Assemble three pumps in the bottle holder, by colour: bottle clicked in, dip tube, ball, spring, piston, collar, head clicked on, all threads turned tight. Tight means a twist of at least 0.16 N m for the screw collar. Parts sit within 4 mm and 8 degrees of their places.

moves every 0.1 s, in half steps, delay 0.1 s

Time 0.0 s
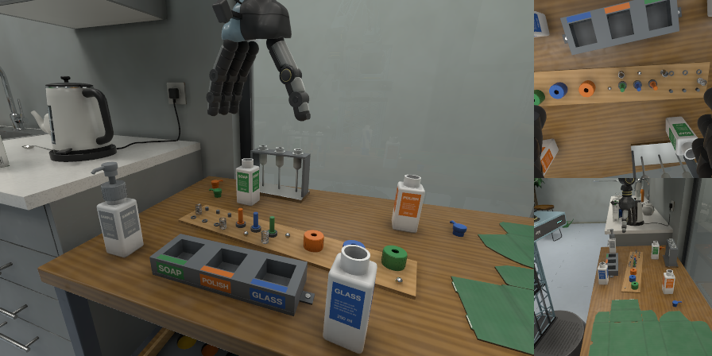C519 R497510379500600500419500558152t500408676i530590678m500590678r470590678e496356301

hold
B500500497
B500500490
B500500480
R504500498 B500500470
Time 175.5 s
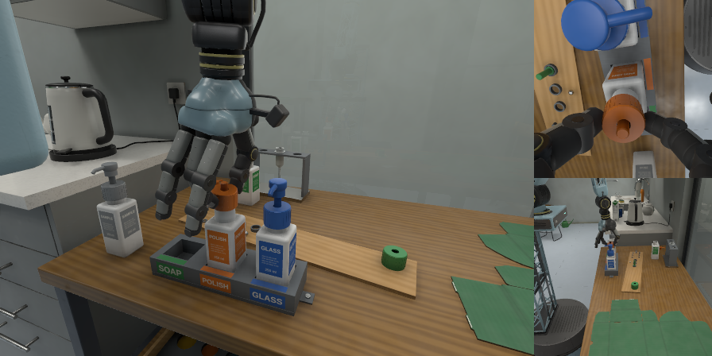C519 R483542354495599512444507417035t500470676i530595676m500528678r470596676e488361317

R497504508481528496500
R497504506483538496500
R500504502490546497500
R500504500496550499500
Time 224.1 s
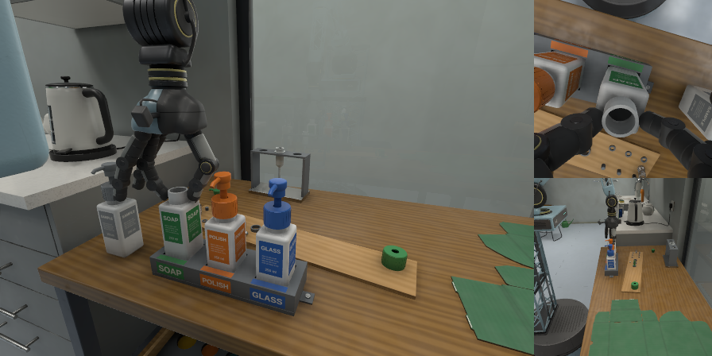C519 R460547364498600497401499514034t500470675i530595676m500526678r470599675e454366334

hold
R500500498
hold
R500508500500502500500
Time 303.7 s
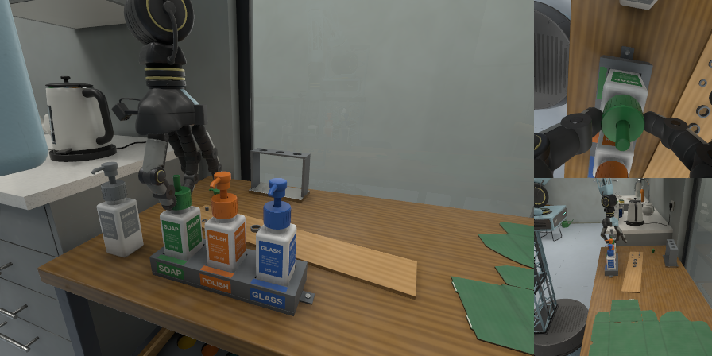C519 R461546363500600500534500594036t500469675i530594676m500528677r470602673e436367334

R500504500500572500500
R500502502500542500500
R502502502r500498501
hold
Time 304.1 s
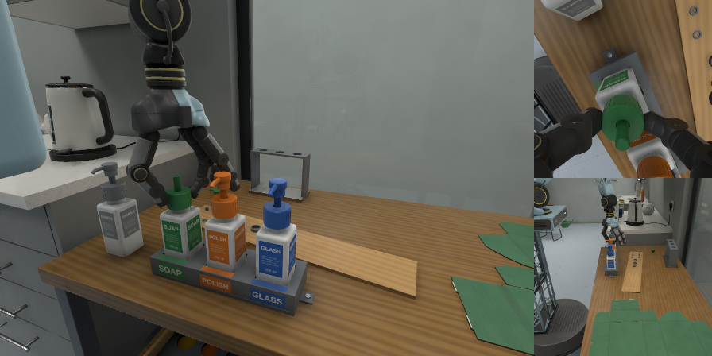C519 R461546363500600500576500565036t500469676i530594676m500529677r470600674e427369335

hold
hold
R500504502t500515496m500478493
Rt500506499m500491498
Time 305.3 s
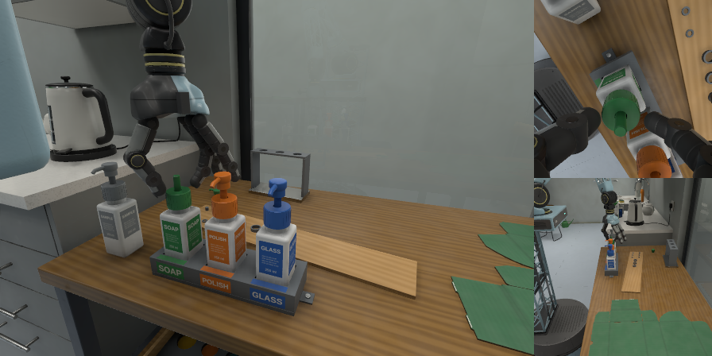C519 R461539363500600500577500564047t500464676i530598675m500534678r470602673e425366331

R498412571500494500500t500498500i500519487m500502500r500516488e452482458
R498426591498492500500i500514489r500511491
R499454609498492498500i500509493r500507494
R502478619500492498500i500505496
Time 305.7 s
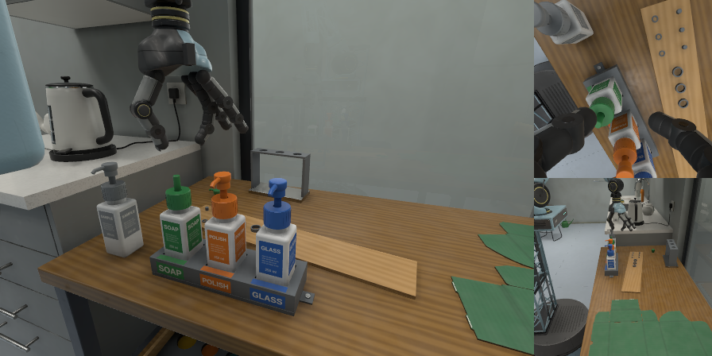C519 R461522379500600500574500567053t500461676i530620660m500537678r470621660e417362322

R501492623500492500500i500503498r500503498
R501496623500492500500e492554558
R499500623502492500500e492558560
R499502623502494500500e498558559
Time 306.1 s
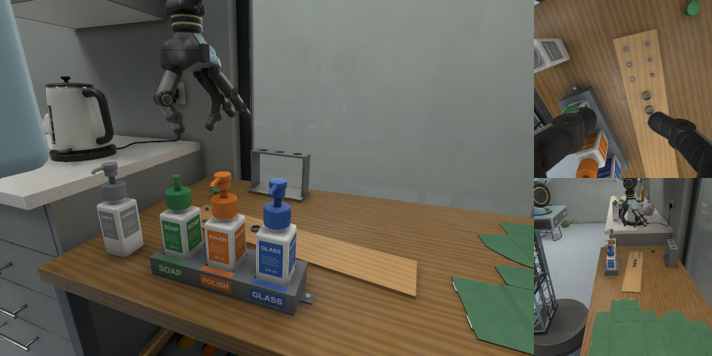C519 R461520404500600499571500571053t500461676i530625657m500537678r470625657e414371332

R498502621502494502500e506560560
R500506619502492502500e510564561
R499526615502492500500
R500550607502492500500
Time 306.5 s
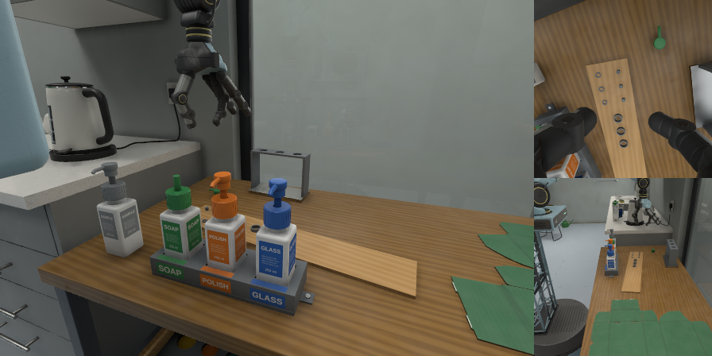C519 R461521429500600499567501574053t500461676i530625657m500537678r470625657e414384345

R499580585502492502500
R500600563504492501500
R502612544504492499500e513586551
R501616536504492499500e512586545
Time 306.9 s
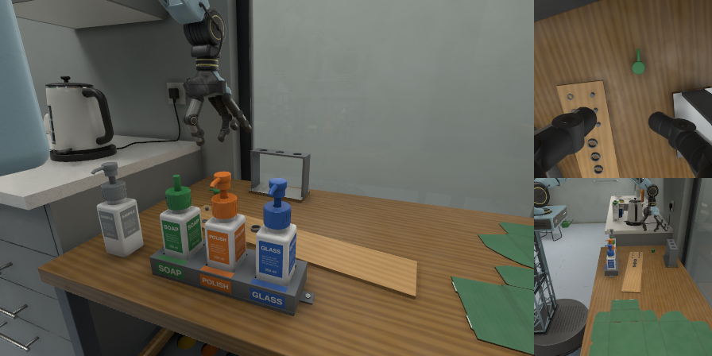C519 R461541446501600499562501578053t500461676i530625657m500537678r470625657e418407361

R498612533502492502500e514586541
R500602530502494502500
R501578522
R500554514504498499500
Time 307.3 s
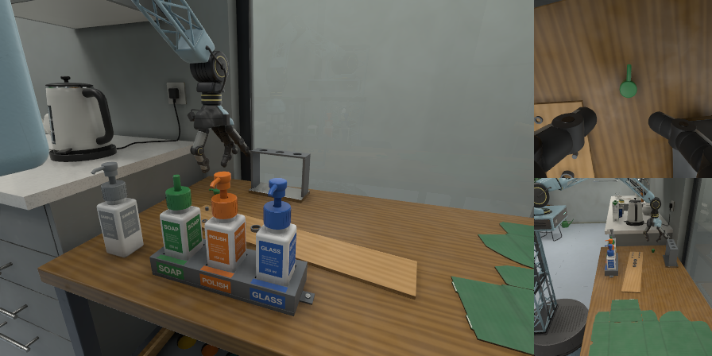C519 R461560452500600499559501581053t500461676i530625657m500537678r470625657e421421367

R501524508
hold
R500500500
hold
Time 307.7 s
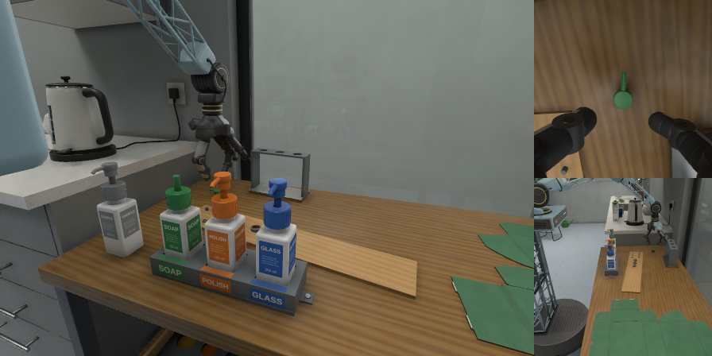C519 R461565454500600500558500581053t500461676i530625657m500537678r470625657e422426369

hold
hold
R502524500t500503500m500497500
R502548502t500505500m500495500
R502564500t500505500
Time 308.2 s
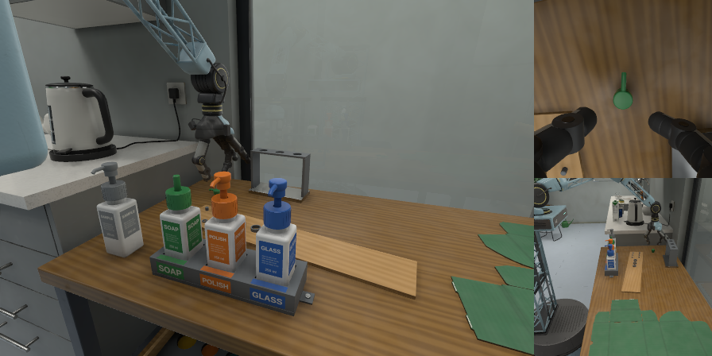C519 R461568453500600500558500581051t500462676i530625657m500536678r470625657e423429370

R500558500m500496499r500499501
R502544500t500508498i500497503m500488497r500496503
R502530500t500502500i500500499m500498500r500499500
R500514500t500499500i500501499m500503501r500501499
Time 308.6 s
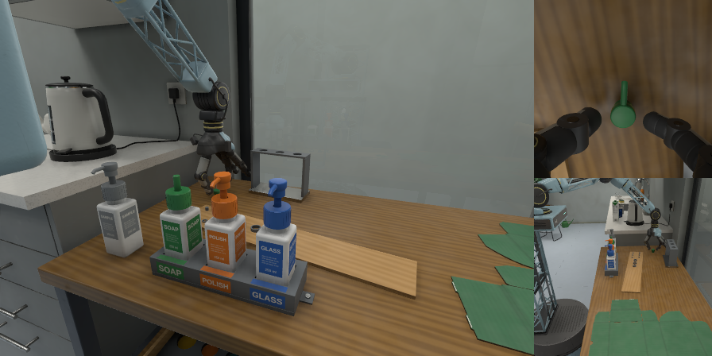C519 R461579454500600500558500581035t500468675i530623658m500527676r470622659e424436372

Rt500498501i500502498
Rm500503501r500502499
hold
hold
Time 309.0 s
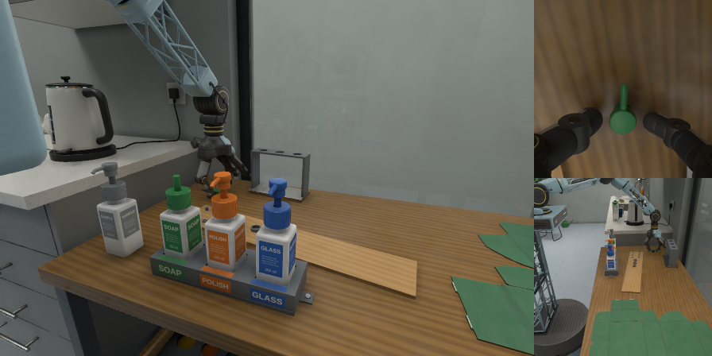C519 R461580453500600500558500581042t500467676i530625657m500531678r470625657e424436372

R502500500t500503500m500497500
R502502500t500505500m500495500
Rt500505500m500495500
Rt500505500m500495500
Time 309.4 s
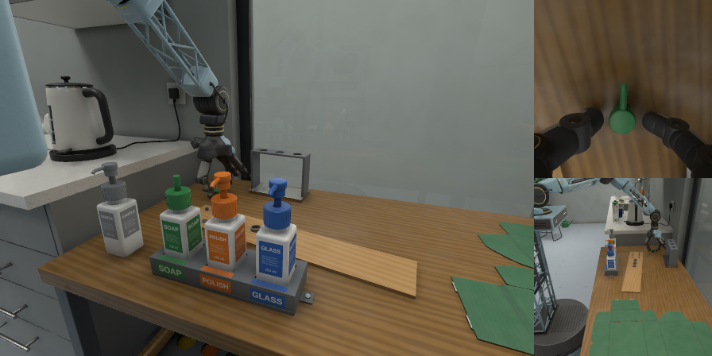C519 R461580453500600500558500581038t500469676i530625657m500529678r470624658e424436372

R500500500t500505500m500495500
Rt500505500m500495500
Rt500505500m500495500
Rt500501500m500499500
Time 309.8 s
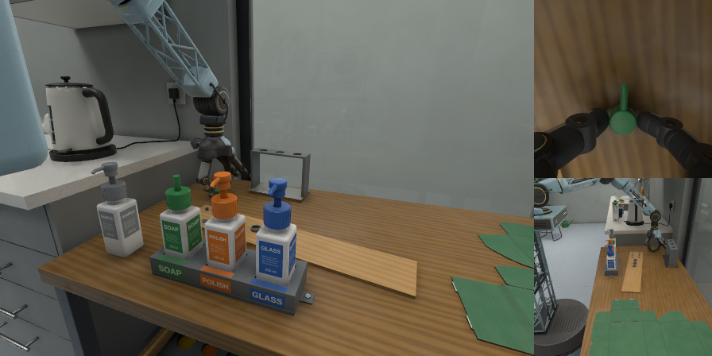C519 R461580454500600500558500581026t500474676i530625657m500524678r470624658e424437372

Rt500508497i500497503m500487495r500499501
R500496498500498500500t500516493i500493506m500474488r500496504
R499470492500494500500t500523490i500493506m500465483r500492507e493476495
R500438484500486500500i500492506r500491507e492446487
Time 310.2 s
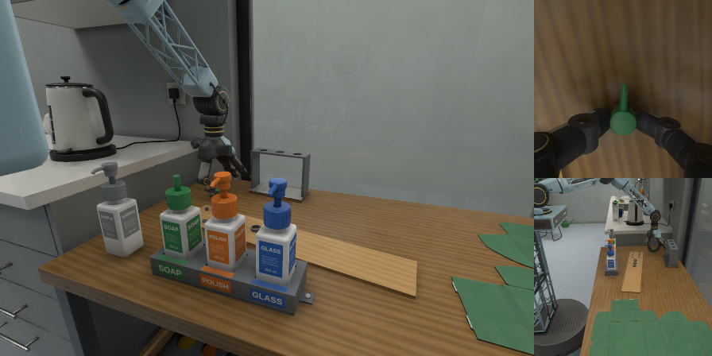C519 R461580453500600500557500582021t500477675i530620661m500521677r470621660e424436372

R501412464500470500500i500492506r500492506e493410475
R500404441500454500500i500492506r500492506e499388466
R499396432498444500500i500492505r500492505e504376455
R498392428498442500500i500492505e507376447
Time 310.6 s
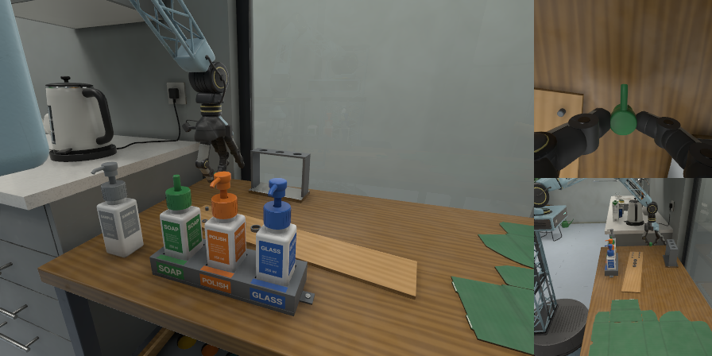C519 R461562445500600501536499593021t500477675i530611668m500521677r470611668e423419367

R500392427498442500500i500492505
R500394425498442498500i500492505r500495503
R501400417498438498500i500494503r500493504
R498412407498436498500
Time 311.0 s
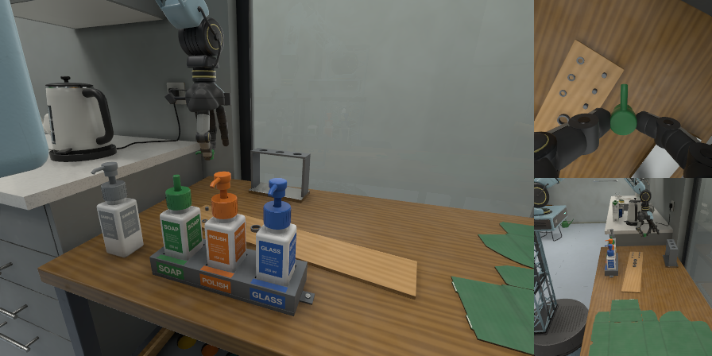C519 R461538427500600501489499599021t500477675i530600674m500521677r470603673e427387351

R500436393498436500500
R500460381496438501500i500497501r500498501e529418430
R501482373496440499500
R499494371498440498500i500496501
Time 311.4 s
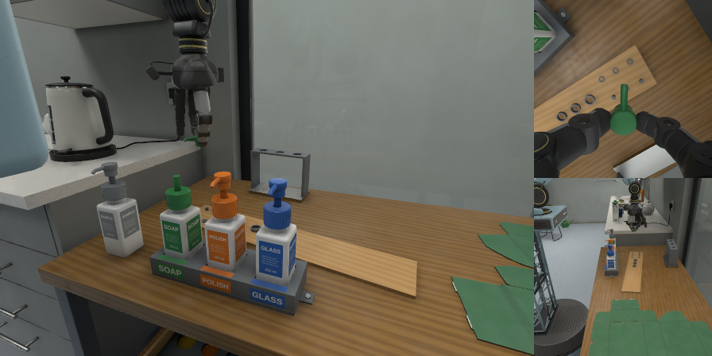C519 R461529407500600501451499587021t500477675i530597675m500521677r470599675e432372339

R499500371498440498500
R503502370498442500500
R499502373498444500500
R500500381498446500500e531462449
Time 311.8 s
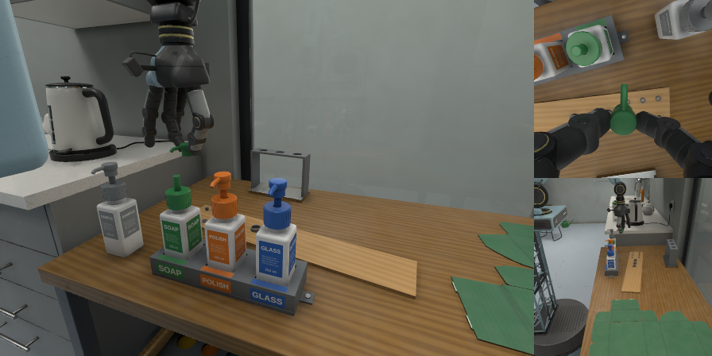C519 R460529377500600501417499555021t500477675i530594676m500521677r470599675e443358323

R500506407498458498500e520478467
R500514439498472500500e515492488
R500514472e510500501
R501504490498496500500e502502502
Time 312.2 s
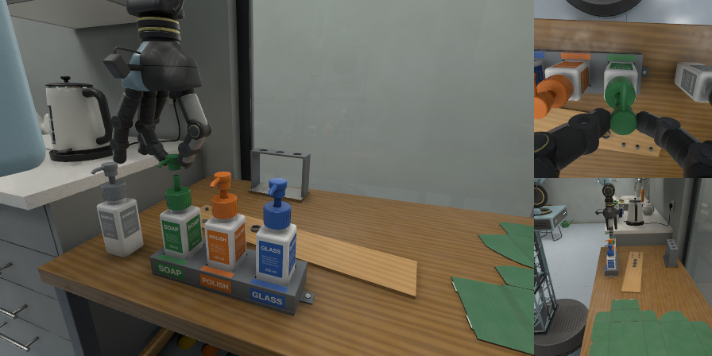C519 R460530363500600501406499535021t500477675i530594676m500521677r470599675e446355318

Re498500500
R500500500
hold
hold
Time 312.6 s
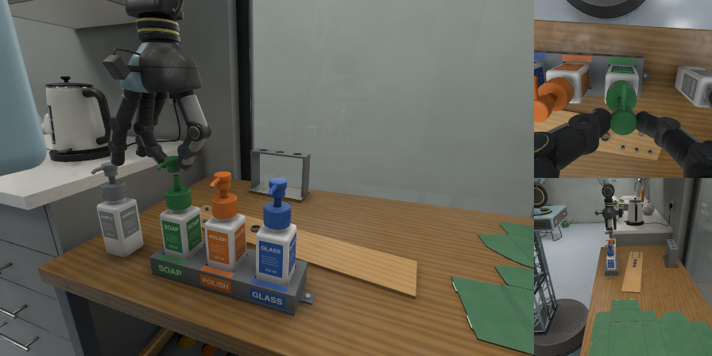C519 R460530363500600500406500535021t500477675i530594676m500521677r470599675e446355319

hold
R502504498502506502500
R503508495503510504500
hold
R502502498
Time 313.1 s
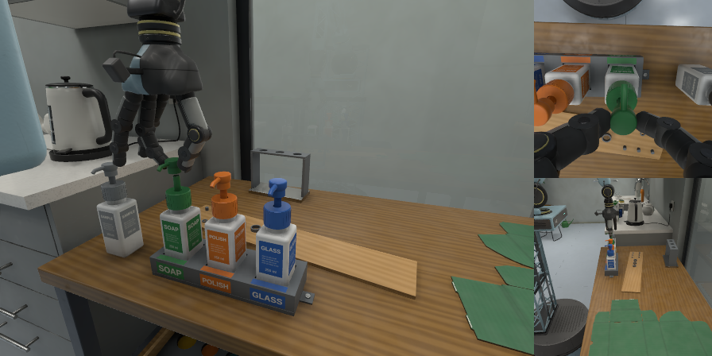C519 R460531362498600501408498539021t500477675i530594676m500521677r470599675e449355319

R500502502
R500504502
R502504502
R502504502
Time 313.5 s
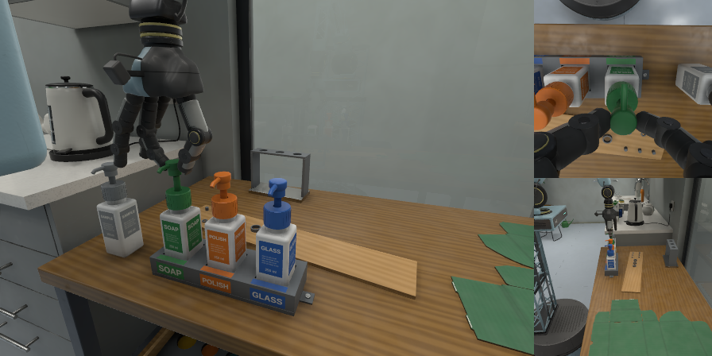C519 R461532362498600501408498539021t500477675i530594676m500521677r470599675e449355320

R500504502
R500504500
hold
R500502498
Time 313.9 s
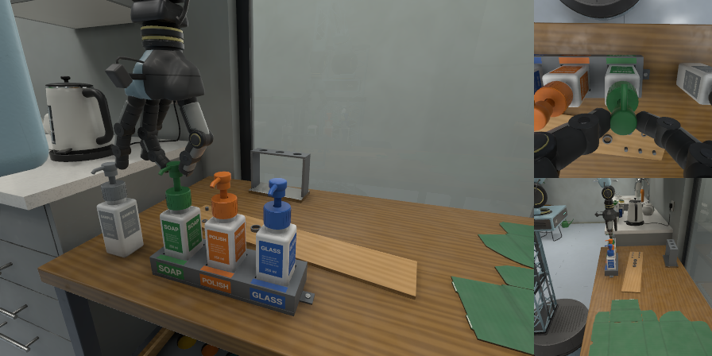C519 R461533363498600501408498539021t500477675i530594676m500521677r470599675e449356320

hold
hold
hold
R500504500t500532484i500502500m500453472
R500508500t500537480m500446465
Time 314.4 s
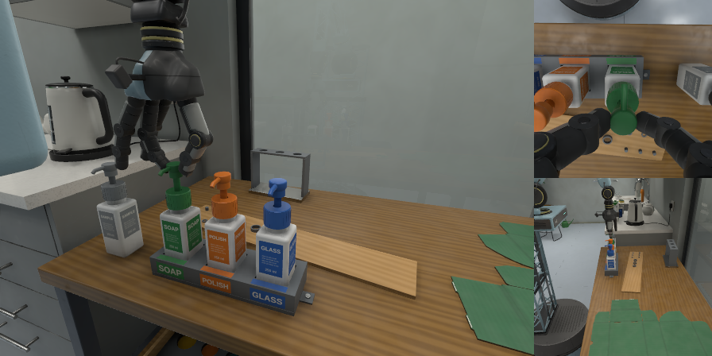C519 R461533363498600501408498539021t500477675i530594676m500521677r470599675e449356321

R500510500m500446464r500499500
R500512498t500537480i500499500m500445463
R500514498r500498500
R500514500i500499500r500497501
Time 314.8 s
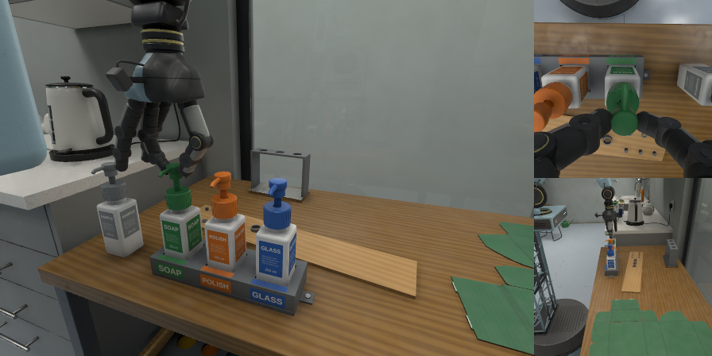C519 R461534363498600501408498539020t500478674i530596676m500521677r470598675e450357322

R500514500
R500516500
hold
hold
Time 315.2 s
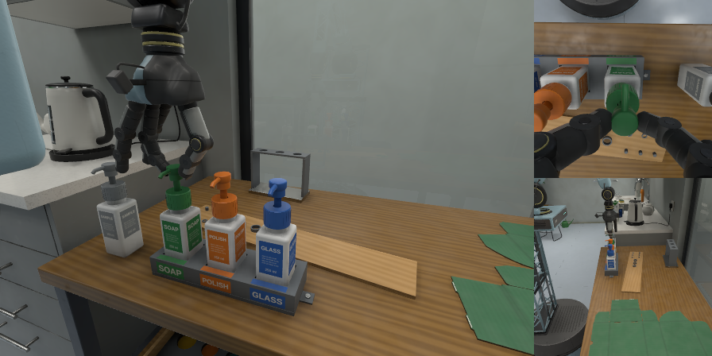C519 R461535363498600501408498539020t500479674i530595676m500522677r470595676e450357322

hold
R500518498
R500522498
R500522500
hold
R500516498
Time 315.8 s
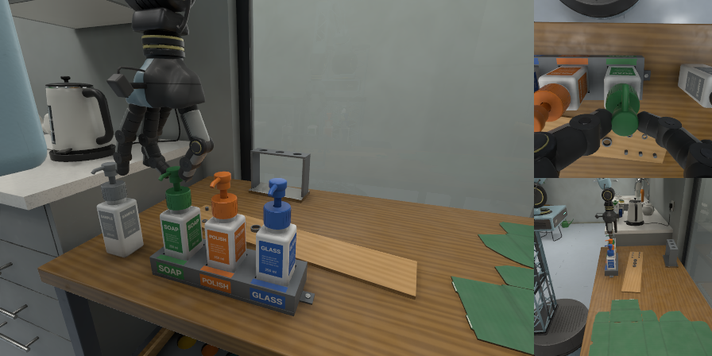C519 R461536363498600501408498539020t500479674i530595676m500522677r470595676e451358323

hold
hold
R500518498
R500520498
R500522498
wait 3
R500518498
R500514498
R500510498
R500506498
hold
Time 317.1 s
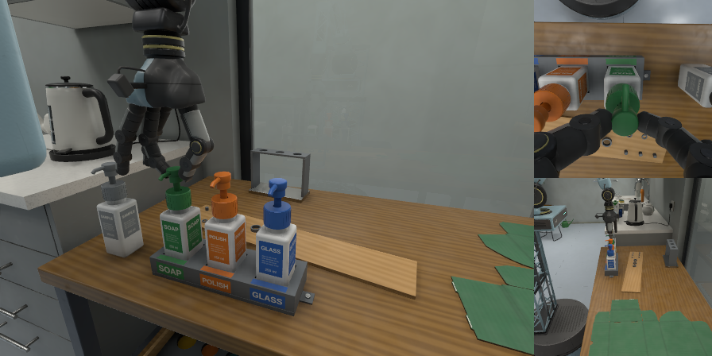C519 R461535363498600501408498539020t500479674i530595676m500522677r470595676e451358323

hold
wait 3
R500508500t500519492m500468486
Rt500500501m500499500
Rt500499500m500500501
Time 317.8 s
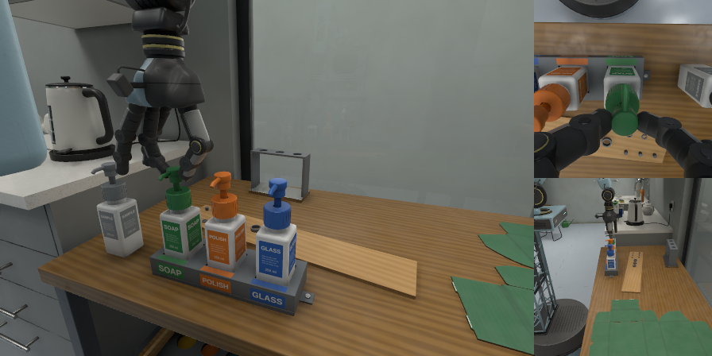C519 R461535363498600501408498539021t500478674i530595676m500522677r470595676e451357323

hold
Rt500500499m500499499
R500498500t500499499m500500499
R500474498t500495500i500502499m500504499r500502499
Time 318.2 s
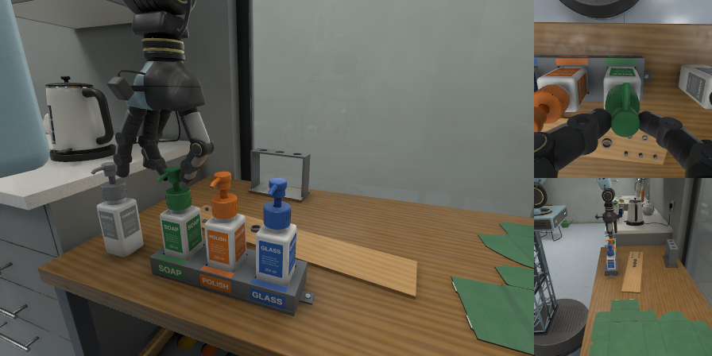C519 R461536363498600501408498539025t500476674i530595676m500524677r470595676e451358324

R504448497t500488501i500515492m500510500r500515492
R520430495t500485502i500520489m500512501r500520489
R538426495500498498500t500485502i500520488m500512501r500520488
R560434494500496498500t500487501i500515489m500511500r500515489
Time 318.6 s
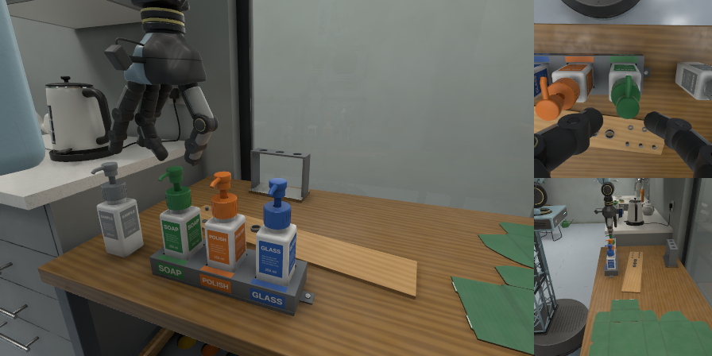C519 R463525362498600502408498539046t500465675i530611668m500534678r470611668e449353315

R571444490498496498500t500487500i500510492m500511500r500510492
R579450487498496498500t500487500m500512500
R577454490498496498500t500487500i500504497m500512500r500505496e515484464
R561462492t500488500m500512500
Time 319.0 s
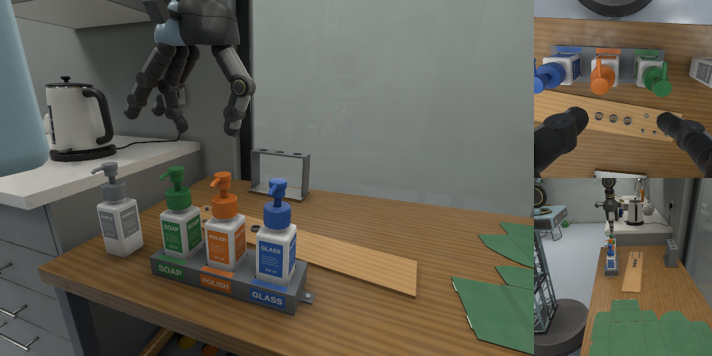C519 R478514360499600501407499536075t500450676i530623658m500548678r470623659e454347303

R542472494498498498500t500488500m500512500
R524486497t500488500m500511500
Rt500491500m500509500r500502498
Rm500505500
